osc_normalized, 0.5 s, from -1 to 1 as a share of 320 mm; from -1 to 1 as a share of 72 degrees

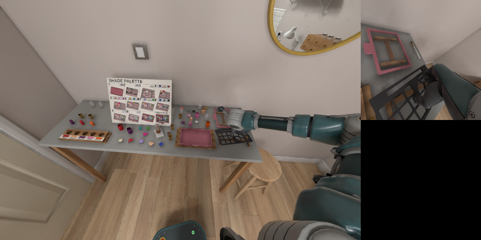R 482 -427 64, 0 1 -100, 34 -94 -1, 23, tips 15 20 124, 15 73 126, 7 44 65, -10 41 58, -22 41 53. Base. Camera 131 -23 631, 68 -15 -72, -22 -98 0

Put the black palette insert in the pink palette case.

[0.056, 0.212, 0.049, 0.001, -0.009, 0.622, 0.84, 0.000, 0.000, 0.000, 0.000, 0.000, 0.000, 0.000, 0.000, 0.000, 0.000, 0.000, 0.000, 0.000, 0.000, 0.000, 0.000, 0.000, 0.000]
